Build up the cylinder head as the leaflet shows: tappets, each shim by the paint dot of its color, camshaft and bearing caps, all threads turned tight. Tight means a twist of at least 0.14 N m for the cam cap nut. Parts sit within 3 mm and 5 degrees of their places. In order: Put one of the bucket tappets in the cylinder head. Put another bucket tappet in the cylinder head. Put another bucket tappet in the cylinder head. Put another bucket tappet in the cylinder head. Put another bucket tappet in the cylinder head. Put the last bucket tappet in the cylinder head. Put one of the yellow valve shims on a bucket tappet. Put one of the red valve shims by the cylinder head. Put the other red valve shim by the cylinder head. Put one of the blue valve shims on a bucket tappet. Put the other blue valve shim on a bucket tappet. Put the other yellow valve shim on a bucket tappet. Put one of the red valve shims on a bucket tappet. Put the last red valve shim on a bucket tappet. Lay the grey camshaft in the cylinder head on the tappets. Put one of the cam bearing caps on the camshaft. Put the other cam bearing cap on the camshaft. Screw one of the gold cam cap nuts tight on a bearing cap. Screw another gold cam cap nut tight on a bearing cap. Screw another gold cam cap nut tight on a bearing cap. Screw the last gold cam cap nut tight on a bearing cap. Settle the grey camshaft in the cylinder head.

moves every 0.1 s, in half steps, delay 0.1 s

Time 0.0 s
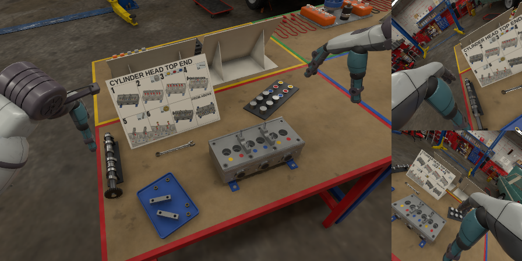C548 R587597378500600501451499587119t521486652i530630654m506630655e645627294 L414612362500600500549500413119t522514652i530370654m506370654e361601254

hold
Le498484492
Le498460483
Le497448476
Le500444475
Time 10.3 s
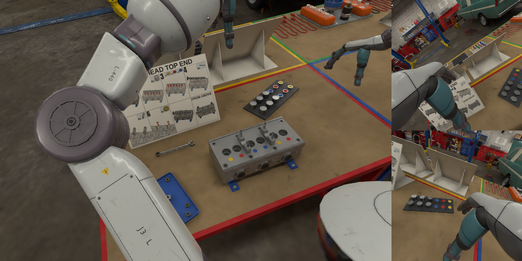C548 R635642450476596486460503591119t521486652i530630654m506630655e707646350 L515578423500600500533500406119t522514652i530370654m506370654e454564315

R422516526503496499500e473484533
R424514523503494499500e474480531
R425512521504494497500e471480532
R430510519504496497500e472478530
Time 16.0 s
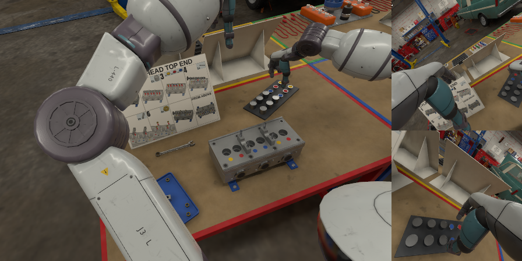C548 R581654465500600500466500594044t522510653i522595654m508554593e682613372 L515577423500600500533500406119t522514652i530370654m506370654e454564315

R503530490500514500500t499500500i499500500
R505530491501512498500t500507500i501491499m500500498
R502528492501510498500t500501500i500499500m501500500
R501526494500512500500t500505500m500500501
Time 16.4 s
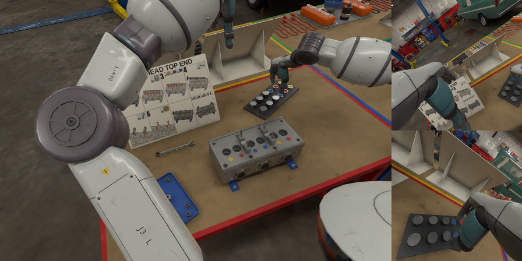C548 R582661463500600501476499597033t521519653i522589654m508554592e683616372 L515578423500600500533500406119t522514652i530370654m506370654e454564315

R501526494500512500500t500504500i500499500m500500501
R500528496500508500500t501514498i502488498m500500497e500500500
R501528498500506500500t500502500i500502500m500500499e496502503
R501528498500506500500m500500501
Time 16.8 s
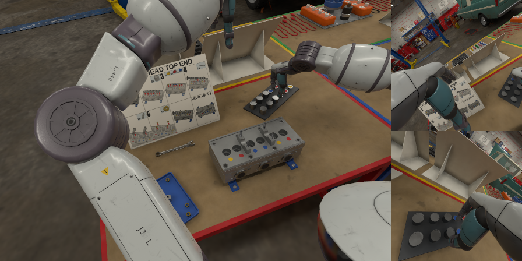C548 R582667462500600501484499599021t522528653i523584653m509554591e683617372 L515577423500600500533500406119t522514652i530370654m506370654e454564315

R501528498
R500516500
hold
hold
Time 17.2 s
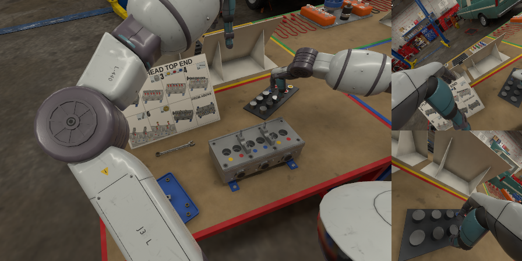C548 R582672462500600501486499599029t521524653i522592654m509554593e683618372 L515578423500600500533500406119t522514652i530370654m506370654e453564315

hold
R503508499498502499500t500504500i500498500
R505518498t500508500i500494500
R505522498t500511500i501491500
R503520499t500512500i501489500
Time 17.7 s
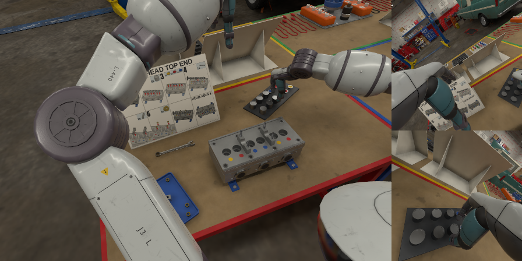C548 R582673462500600500487500599025t521527653i522590654m509554593e683619372 L515578423500600500533500406119t522514652i530370654m506370654e453564315

R500512500t500502500i500496500
Rt500504499i500496499m500500498
Rt501512496i502488497m500499496
R500498500t502521493i503480494
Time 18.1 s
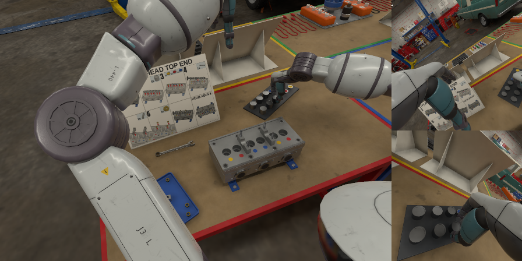C548 R583676462500600500487500599015t521534653i523583655m509554593e683620372 L515578423500600500533500406119t522514652i530370654m506370654e454564315

R500490500t502521494i503480494m500500496
R500478500t502521494i503479494m500500496
R498460495m500500496e501480498
R497444485t503520494m500500496e502470496
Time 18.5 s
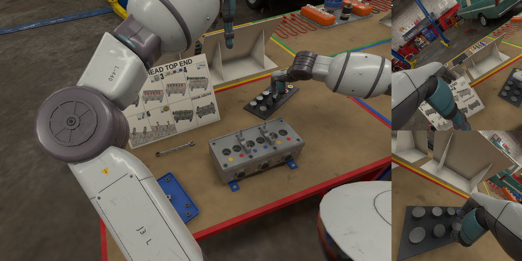C548 R583673461500600500487500599011t521537652i523582654m509554587e683618372 L515578423500600500533500406119t522514652i530370654m506370654e454564315

R492430468m500500496
R488422455
R488426450m500500496
R491436454
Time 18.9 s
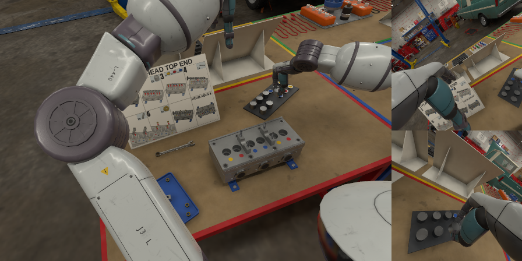C548 R581660455500600500487500599011t521537652i523582654m509554583e685614370 L515578423500600500533500406119t522514652i530370654m506370654e453564315

R491446461498498499500e507476492
R491454466498496499500m500502498e507476492
R488450459498494499500e503480495
R482446449498494499500e500478496
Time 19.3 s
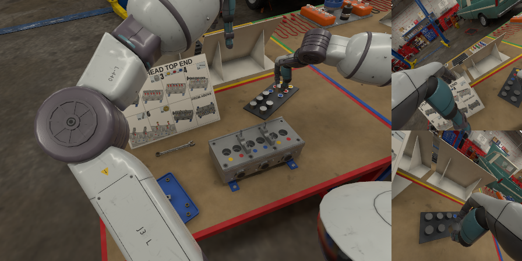C548 R579646445500600500484500599012t521537652i523582654m509555579e686608368 L515578423500600500533500406119t522514652i530370654m506370654e454564315

R470440438500492500500e495470497
R460438431500492500500
R451442426498492499500
R445452425498492499500
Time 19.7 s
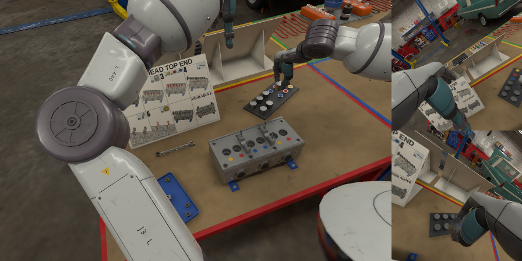C548 R573635433500600501480499598012t521537652i523582654m509556579e685603368 L515577423500600500533500406119t522514652i530370654m506370654e454564315

R438462426498492499500e466466513
R433468425498492499500
R427474424497490501500
R427482424497492501500e450476521
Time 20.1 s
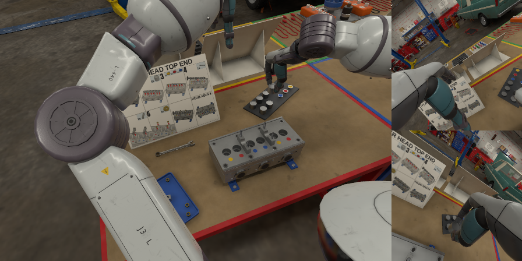C548 R560626416501600501474499597012t521537652i523582654m509556579e678597371 L515578423500600500533500406119t522514652i530370654m506370654e454564315

R426492426500492500500e449470518
R426498426500492500500e442472519
R428512427e438480521
R431522431e431484522
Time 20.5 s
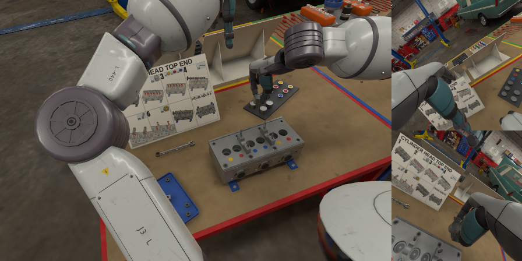C548 R544624400500600501468499595012t521537652i523582654m509556579e667591375 L515578423500600500533500406119t522514652i530370654m506370654e454564315

R438528442e437490520
R449532452e448496517
R460532460e456502515
R464532465e459500512
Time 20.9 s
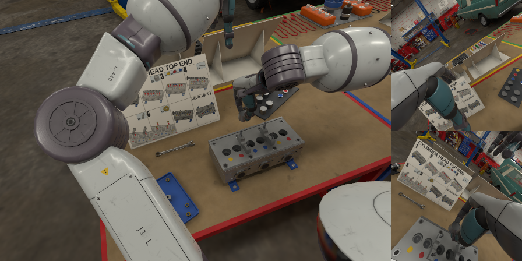C548 R531629386501600501467500595012t521537652i523582654m509556579e653588379 L515578423500600500533500406119t522514652i530370654m506370654e454564315

R461538463
R455548457
R455556457
R460558465
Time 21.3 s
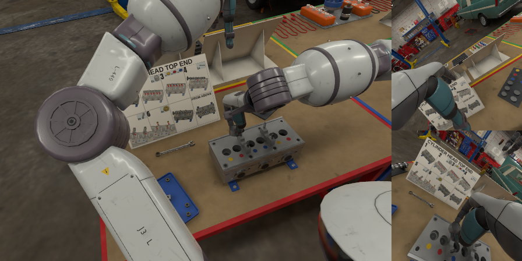C548 R522638378501600500467500595012t521537652i523582654m509556579e642589382 L515577423500600500533500406119t522514652i530370654m506370654e454564315

R476552478e465518511
R490542490e487512507
R498524495
hold
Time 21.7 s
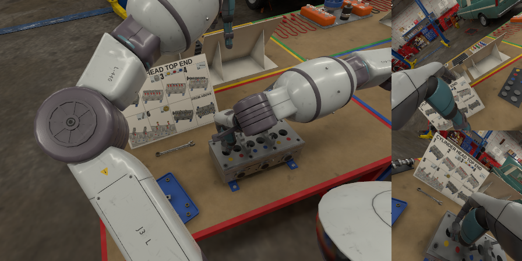C548 R516649373501600500467500595012t521537652i523582654m509556579e634593385 L515578423500600500533500406119t522514652i530370654m506370654e454564315

hold
hold
R500500500501500498500
R498502499505500487500
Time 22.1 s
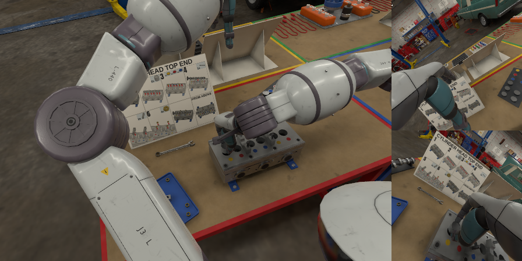C548 R516650372501600500467500595012t521537652i523582654m509556579e634593385 L515578423500600500533500406119t522514652i530370654m506370654e453564315

R496506495509500475500
R496508495507500479500
R497510496t504520494
R498506499
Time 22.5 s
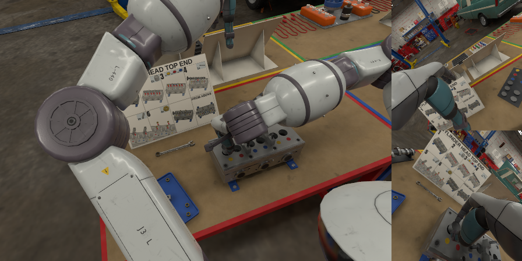C548 R516652372513599505467500595012t521537652i523582654m509556579e625590385 L514578422500600500533500406119t522514652i530370654m506370654e453564315

R498504499499498502500
R504502502494500515500
R510504503490500527500
R510508503493500521500
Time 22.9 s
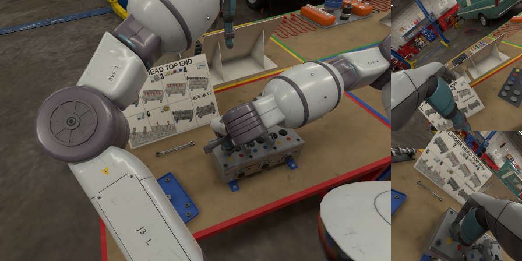C548 R516653372509600503467500594012t522537653i523582654m509556579e628592385 L515578423500600500533500406119t522514652i530370654m506370654e454564315

R505510503e521510500
R500510500
R498508499
hold
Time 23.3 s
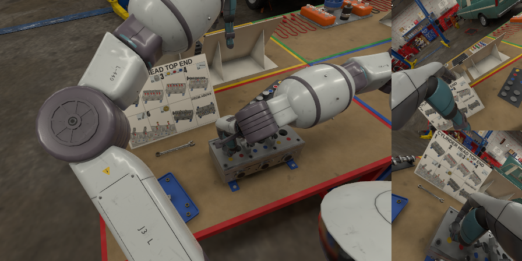C548 R517654372500600500467500594012t522536653i523581654m509556579e635596386 L515578423500600500533500406119t522514652i530370654m506370654e454565315

hold
hold
hold
Rt502515496i502484496
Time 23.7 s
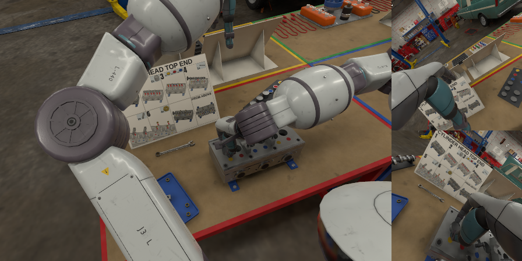C548 R517655372500600500467500594012t522536653i523581654m509556579e634596386 L515578423500600500533500406119t522514652i530370654m506370654e454564315

Rt501505499i501495499
Rt500499500i500501500
hold
Rt500499500
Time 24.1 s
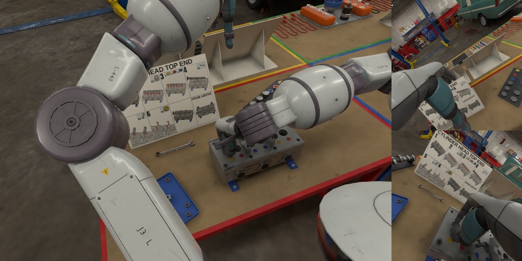C548 R517655372500600500467500594014t522535653i523583655m509556579e634596386 L515578423500600500533500406119t522514652i530370654m506370654e454564315

Ri500501500
Rt500497500i499502500
Rt500492500i499507500m500499504
Rt500490500i499508500m500498508
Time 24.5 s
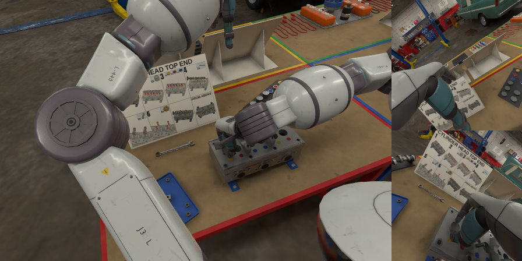C548 R517655372500600500467500594016t522534653i523584655m509556579e634596386 L515578423500600500533500406119t522514652i530370654m506370654e454564315

Ri499506500m500498509
Rm500499509
Rm500500506
R502496501m500501504
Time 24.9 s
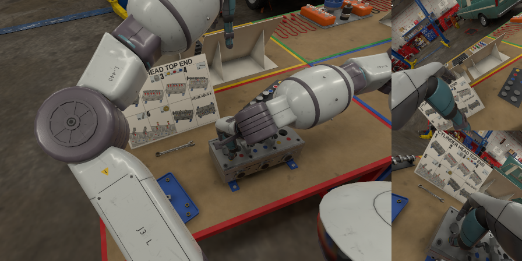C548 R517655372500600500467500594028t522524653i522592655m509554588e634596386 L515578423500600500533500406119t522514652i530370654m506370654e454564315

R505472507
R509446516
R520440531501502498500m500500501e527472487
R531448544502506496500e535470485
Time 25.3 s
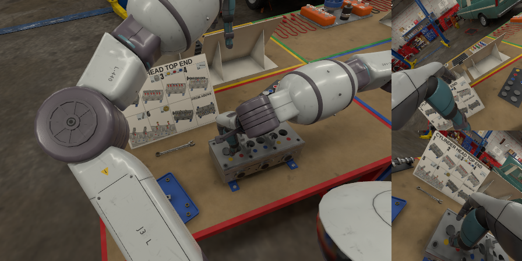C548 R518648374500600500467500594029t522524653i522592655m509554592e638592384 L515578423500600500533500406119t522514652i530370654m506370654e454564315

R531460548502506496500
R528472545500506496500
R533478552500508496500
R540480560502508496500
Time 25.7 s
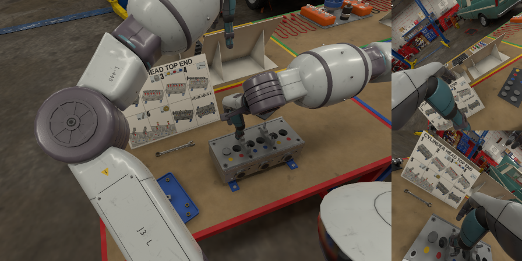C548 R524640383503600501471500596029t522524653i522592655m509554593e644590382 L515578423500600500533500406119t522514652i530370654m506370654e454565315

R545486565503508495500
R544494562501508494500e534500491
R539504555500506496500e527502492
R532510549502506496500e525510495
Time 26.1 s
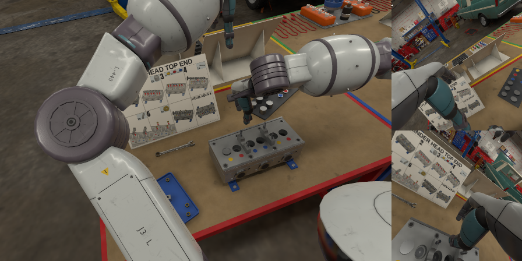C548 R535637398507600501478501597029t522524653i522592655m509554593e653591380 L515577423500600500533500406119t522514652i530370654m506370654e454564315

R537520554503506495500e525512495
R541530563503508495500
R548538571503510495500
R550546575501510494500
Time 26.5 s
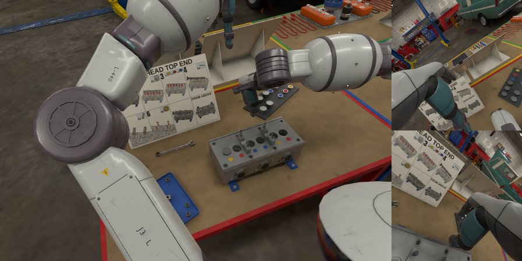C548 R542641409510600501482500598029t522524653i522592655m509554593e657594380 L515578423500600500533500406119t522514652i530370654m506370654e454565315

R544544569501510494500e516522500
R537540558503508495500e514516499
R530534546e513514498
R527532542501504498500
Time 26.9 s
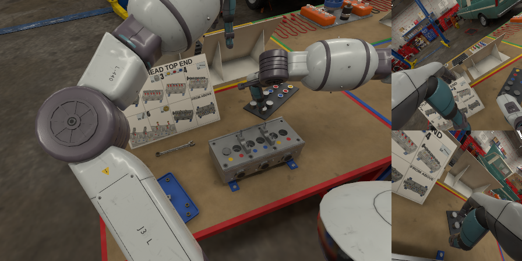C548 R552650424514599501489501599029t522524653i522592655m509554593e661599380 L515578423500600500533500406119t522514652i530370654m506370654e454564315

R532536549
R538546559
R538554559
R535554553e520528497
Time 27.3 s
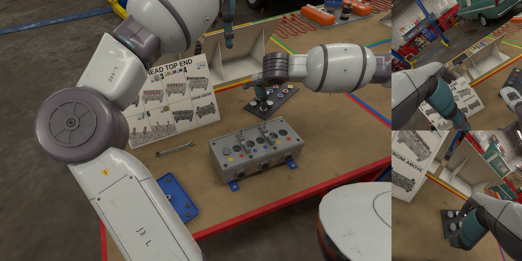C548 R559659435515599501491501600029t522524653i522592655m509554593e665604379 L515577422500600500533500406119t522514652i530370654m506370654e454565315

R526552537e513520498
R514544521
R505528507
R501506503
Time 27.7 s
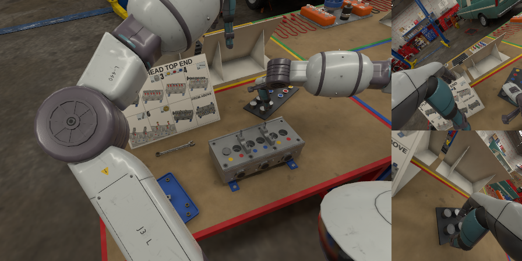C548 R564670444515599500491501600029t522524653i522592655m509554593e668609379 L515578423500600500533500406119t522514652i530370654m506370654e453565315

hold
hold
R499514497t500501500i500498500
R499526497t500505500i501495500
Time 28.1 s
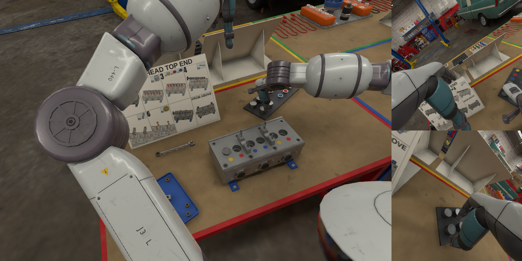C548 R565671444515599501491500600029t522524653i522592655m509554593e668610379 L515577423500600500533500406119t522514652i530370654m506370654e454564315

R500528500t500508500i501492500
R500522500t499510500i501490500
R500512500t500510500i501490500
R500504500t500508500i501495500
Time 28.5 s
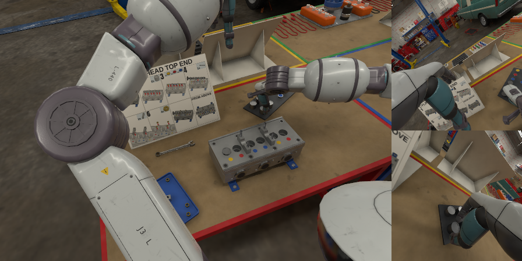C548 R565676444515599501491500600018t522531653i523585655m509554593e668613379 L515578423500600500533500406119t522514652i530370654m506370654e453564315

Rt501500500i500497499
R500500500t501509497i502488496m500500497
R500492500t502517495i503480494m500499496
R500478500t502522493i504479493
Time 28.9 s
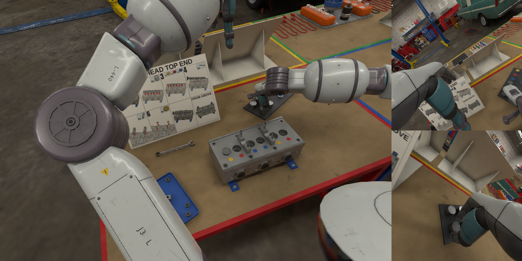C548 R565676444515599501491500600014t521533653i523581654m509554592e668613379 L515577423500600500533500406119t522514652i530370654m506370654e453564315

R496460495t502522494i503479494m500500496e499476497 Le502500501
R489444487m500500496e495466497
R478434477501496498500i503479493m500500496
R470432470501494498500m500500496
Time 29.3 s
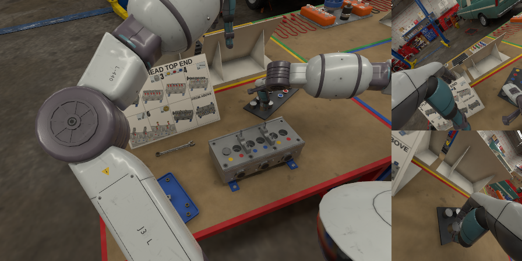C548 R563667442515599501490500600012t521535653i523580654m509554586e667607379 L515578423500600500533500406119t522514652i530370654m506370654e454565315

R467436469500494500500
R471448469500494500500m500500496
R473456470500494500500e486476501
R470456468498494499500m500501497e483474502
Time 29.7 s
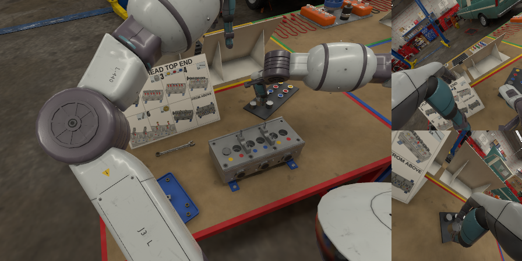C548 R556654435515599503486499599012t521534653i524579654m509554582e664602379 L515578423500600500533500406119t522514652i530370654m506370654e454565315

R460454456498492499500e476470503
R453454443498490499500e473472504
R445454434500490500500t503522493m500501499e469468504
R441462425500490500500e460470506
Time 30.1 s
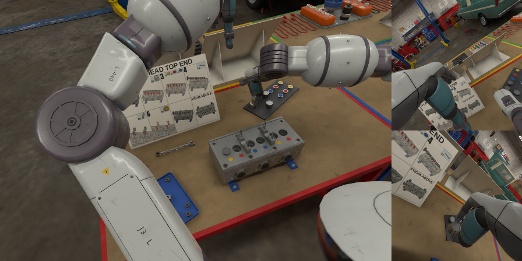C548 R548644425515599504479500598013t521534653i524579654m509555580e658595380 L515578423500600500533500406119t522514652i530370654m506370654e454564315

R441470420500490500500e458474507
R439476419499490502500e452472506
R440486418498490499500
R441488416498490499500
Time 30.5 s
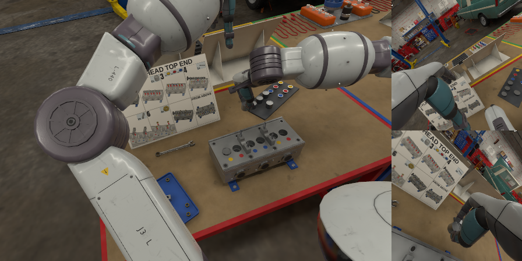C548 R536639409514599505473499596013t521535652i524579654m509556579e651591381 L515578423500600500533500406119t522514652i530370654m506370654e454564315

R441488416497490501500e443478505
R446492414497490501500e446476503
R457498420500490500500
R473506428500492500500
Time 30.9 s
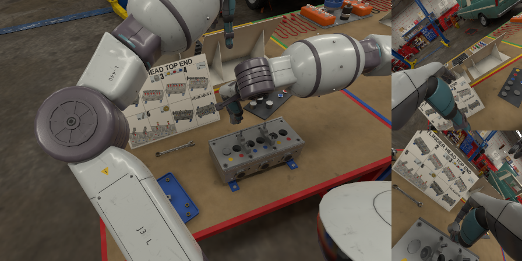C548 R524636391514599506465500594013t521535652i524579654m509556579e639586382 L515578423500600500533500406119t522514652i530370654m506370654e454564315

R493514446t504522494
R512524461497498501500
R526538473e518512501
R528548481
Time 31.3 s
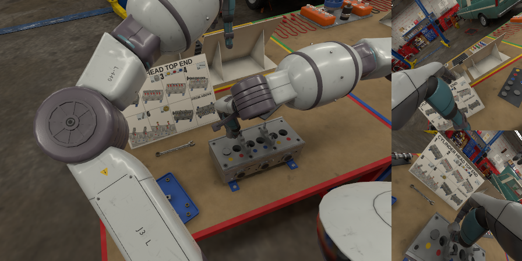C548 R521639378514599507462499592013t521535653i524579654m509556579e635586382 L515578423500600500533500406119t522514652i530370654m506370654e454564315

R520548488
R507542495
R501526498
hold
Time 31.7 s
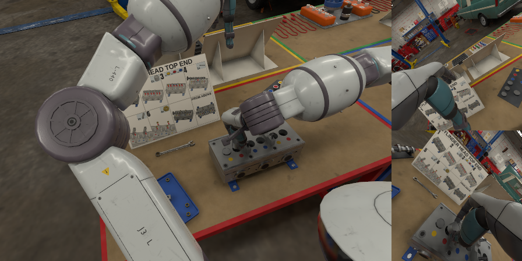C548 R525649375514599506462500592013t522534653i524579654m509556579e638590383 L515577423500600500533500406119t522514652i530370654m506370654e454564315

hold
hold
hold
R500500500502500496500
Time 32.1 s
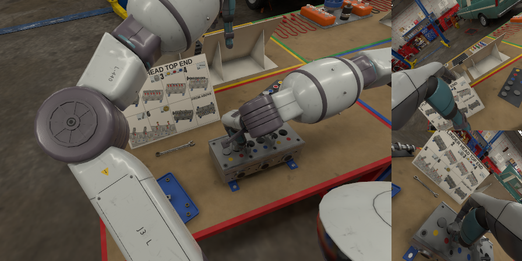C548 R525651375514599506462500592013t522534653i524579654m509556579e638591384 L515577423500600500533500406119t522514652i530370654m506370654e454564315

R499504502506500485500
R497508501509500475500e443470496
R496510500506500480500
R496510498
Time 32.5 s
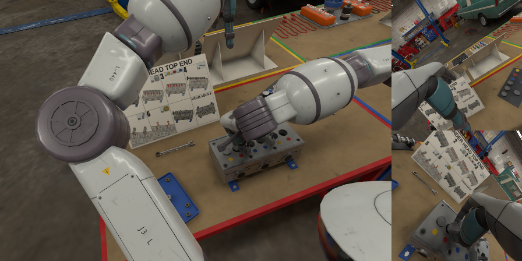C548 R526651375523597509462500592013t522534653i524579654m509556579e632588384 L515578423500600500533500406119t522514652i530370654m506370654e454564315

R498506499501500498500
R498504499499500502500
R504502502495500513500
R510504503493500526500
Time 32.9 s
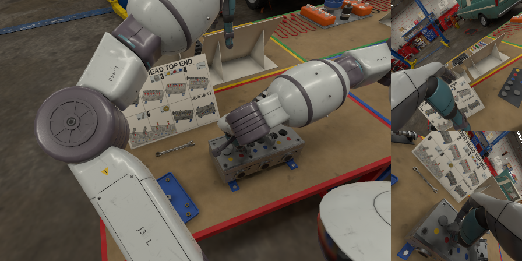C548 R525653375526596510462501592013t522534653i524579654m509556579e629588384 L515578423500600500533500406119t522514652i530370654m506370654e454564315

R510506503493500521500
R506508501
R500508500
R498508499
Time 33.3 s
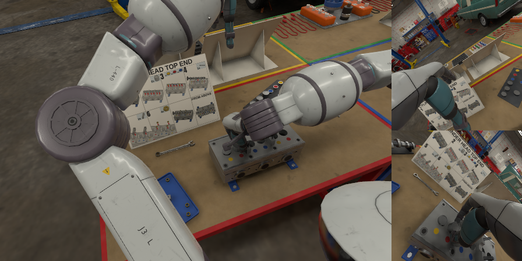C548 R526654376514599506462500592013t522534653i524579654m509556579e638593384 L516578423500600500533500406119t522514652i530370654m506370654e454564315

R500506500
hold
hold
hold
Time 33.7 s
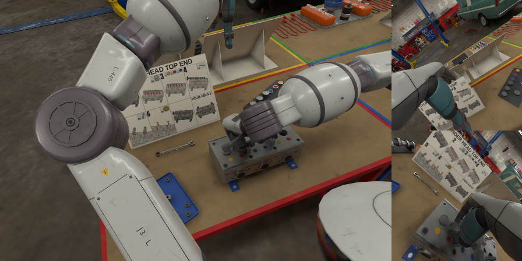C548 R526655376514599506462500592013t522534653i524579654m509556579e638594384 L515578423500600500533500406119t522514652i530370654m506370654e454564315

Rt503517496i502484496
Rt501506499i500495499
Rt500499500i500501500
hold
